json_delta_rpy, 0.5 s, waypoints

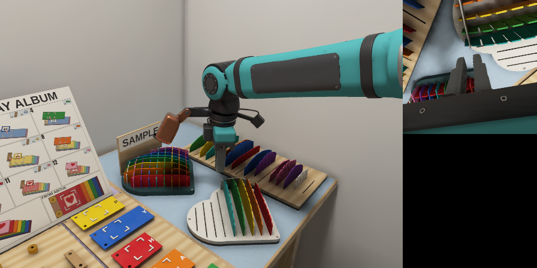R 547 369 76, 0 0 -100, -100 -5 0, 12. Base. Camera -108 450 482, 90 -4 -44, -3 -100 3

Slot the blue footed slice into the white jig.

{"arm": {"position": {"x": 69.2, "y": -28.5, "z": 21.4}, "rotation": {"roll": -0.6, "pitch": 0.1, "yaw": 20.9}}, "base": {"forward": 0.1, "left": 0.1, "turn_left": 0.0}}
